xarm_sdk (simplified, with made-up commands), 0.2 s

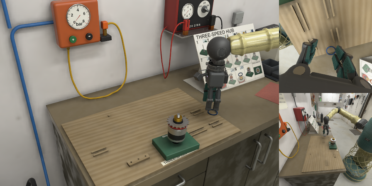R 581 -442 83, -2 0 -100, 58 -82 -1, 57. Camera 251 450 654, 53 -68 -51, -78 -62 1
arm.set_servo_cartesian([581.2, -442.1, 82.6, -179.4, 0.8, 35.2])
arm.set_gripper_position(433)

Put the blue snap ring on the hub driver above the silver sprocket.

arm.set_servo_cartesian([581.7, -467.9, 63.0, -179.9, 0.4, 35.2])
